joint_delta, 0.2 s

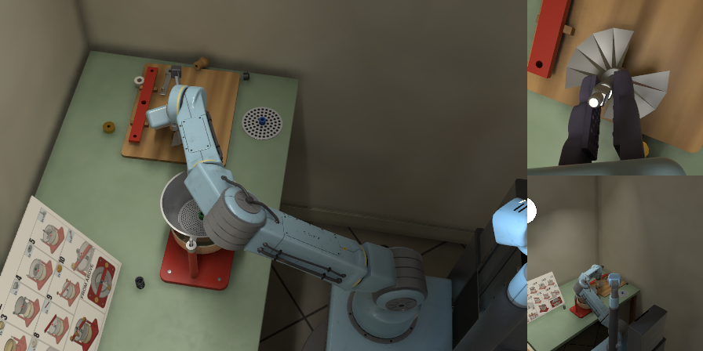R joints -9 59 -75 85 51 54 152, 622 -360 119, 30 -49 -82, -85 -53 0, 11. Torso joints 401. Base. Camera 321 674 1473, 4 -55 -84, -99 -14 4

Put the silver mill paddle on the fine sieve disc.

R489470509521506487459489 B500500500
